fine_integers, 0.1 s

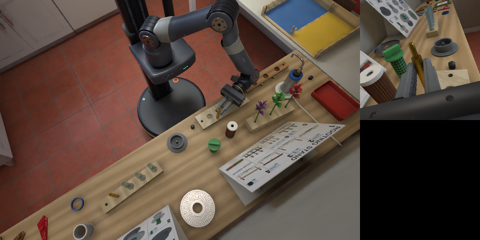R 507 67 917, 24 -95 -17, -97 -25 0, 14. Base. Camera 820 -246 1815, -39 14 -91, 53 84 -10
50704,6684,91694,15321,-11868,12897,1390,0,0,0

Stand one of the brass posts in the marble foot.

50067,5520,91672,15313,-11863,12903,0,-19,4,-1
